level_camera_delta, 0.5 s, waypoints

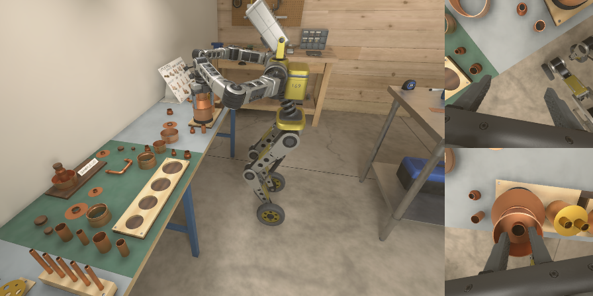R -142 495 1361, 0 100 0, -9 0 100, 31. L -107 479 1101, 0 100 0, 87 0 48, 86. Base. Camera 720, -1 57 82, 100 2 0

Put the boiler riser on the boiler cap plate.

R506480509 L497526521500500500484 B500500500
